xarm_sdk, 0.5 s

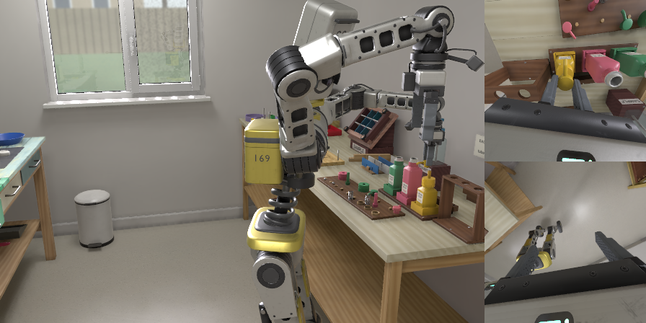R 302 -354 1330, 0 0 -100, 0 -100 0, 110. L 478 356 1059, 0 0 -100, -10 100 0, 28. Base. Camera 105 -1325 1534, -18 94 -28, 98 18 -1
right.set_servo_cartesian([302.4, -354.1, 1330.3, 180.0, 0.0, -0.1])
right.set_gripper_position(850)
left.set_servo_cartesian([478.5, 356.4, 1059.0, -179.9, -0.2, -174.5])
left.set_gripper_position(216)
base.move(0.0, 0.0, 0.0)

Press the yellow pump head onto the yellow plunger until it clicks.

right.set_servo_cartesian([301.8, -353.7, 1330.7, 180.0, 0.0, -0.1])
left.set_servo_cartesian([490.2, 359.3, 1055.0, -180.0, 0.3, -170.5])
left.set_gripper_position(171)
